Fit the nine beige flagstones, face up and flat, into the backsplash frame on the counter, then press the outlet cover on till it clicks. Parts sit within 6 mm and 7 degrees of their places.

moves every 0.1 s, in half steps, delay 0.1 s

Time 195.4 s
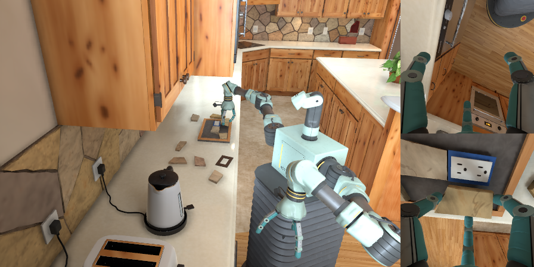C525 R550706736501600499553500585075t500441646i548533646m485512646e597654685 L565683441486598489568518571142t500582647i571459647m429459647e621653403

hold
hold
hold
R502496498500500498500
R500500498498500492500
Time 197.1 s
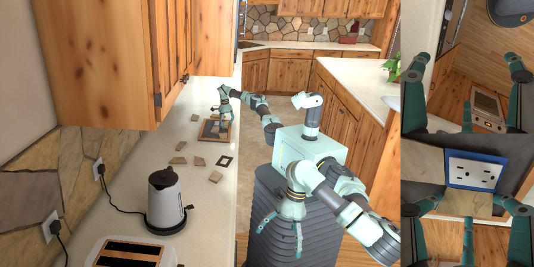C525 R549712735512599497552496585075t500441647i548533646m485512646e590655685 L565683441486598489568518571142t500582647i571459647m429459647e621653403

hold
Rt500505500i490494500m508497496
R502494500t500502500i497498500m502499499
Rt500499500i501500500m499500500
R502488498t500498500i502501500m498501500
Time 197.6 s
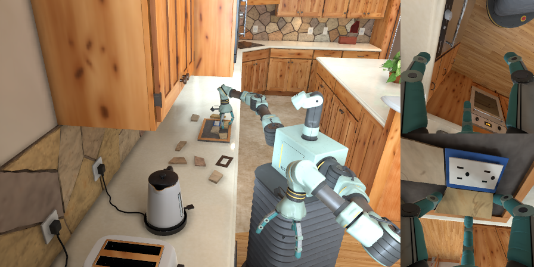C525 R549712735512599497552496585077t500440647i549533646m484513647e589655685 L565683441486598489568518571142t500582647i571459647m429459647e621653403

R502470498t500496500i503502500m497502500
R502454498t500496500i504502500m496503500
R504460498t500489500i511504500m481510500
R502476498t500490500i512503500m472514500
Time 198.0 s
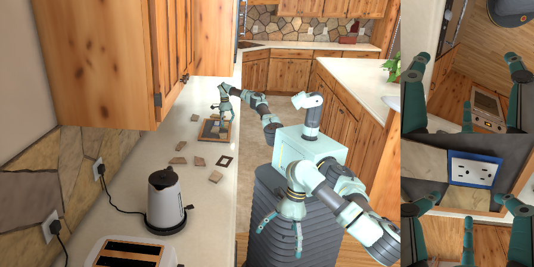C525 R549706735512599497552496585096t500431647i557536647m474518647e589652685 L565683441486598489568518571142t500582647i571459647m429459647e621653403

Rt500495500i508501500m468516500
Rt500502500i501498500m475512499
Rt500506500i497497500
R502496496t500513500m502498499
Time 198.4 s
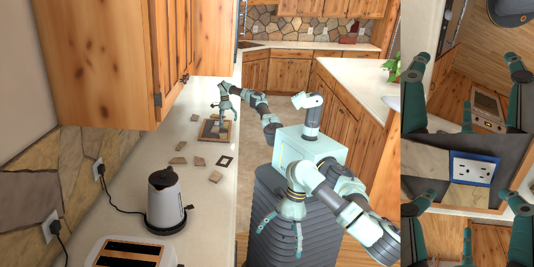C525 R548705735512599497552496585117t500432647i560535647m446532647e589651685 L565683441486598489568518571142t500582647i571459647m429459647e621653403

R499490490502500502500i491494500m504497500
R493482480508500506500t500512499i489494500
R480478461515498513500i489494500m504497500
R467476440523498519500t500496500i499499500
